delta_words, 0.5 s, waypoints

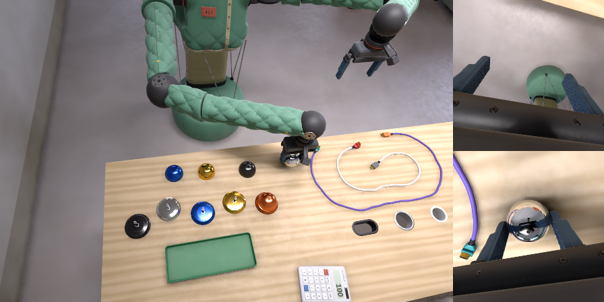R 311 876 488, 0 100 0, -98 0 -18, 63. L 506 668 721, 0 100 0, -98 0 -18, 110. Camera 901, 7 86 50, 100 -8 0

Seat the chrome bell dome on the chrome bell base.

R left 63 up 64 near 29 close 9 L away 1
